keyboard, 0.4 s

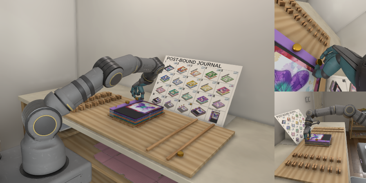R 18 363 1113, 1 100 0, -64 1 77, 14, tips 14 21 91, 14 58 92, 5 37 62. Base. Camera 1254, 1 28 96, 100 -5 0

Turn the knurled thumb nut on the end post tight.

-
